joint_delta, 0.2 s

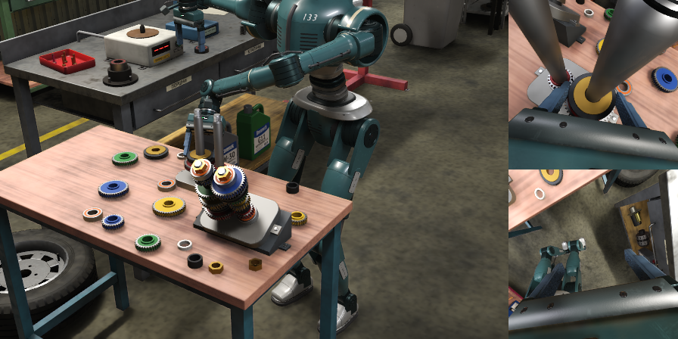R joints 109 89 -81 132 -70 110 -133, 280 -348 302, -1 0 -100, 0 -100 0, 110. L joints 85 -4 -113 78 -130 91 125, 532 -1 92, 60 39 -70, 56 -83 1, 82. Torso joints 415. Base. Camera 1636 1449 985, -60 -65 -46, -73 68 -2

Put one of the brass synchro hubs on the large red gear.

R499499499499499499500500 L496499498497500498500490 B500500500
